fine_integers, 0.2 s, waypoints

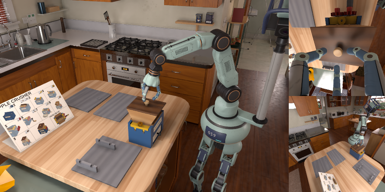R 430 -309 1195, 14 -18 -97, 28 95 -14, 60, tips 0 -38 147, 33 19 146, -33 19 146. Base. Camera 1284 409 1845, -65 -57 -50, -65 76 -1
42953,-30939,119506,3990,29438,-2383,5994,0,-3810,14675,3294,1889,14636,-3289,1870,14642,0,0,0

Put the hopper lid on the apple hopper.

40432,-29152,121812,3867,29116,-2235,6007,0,-3808,14680,3346,1885,14716,-3322,1866,14703,1,12,1
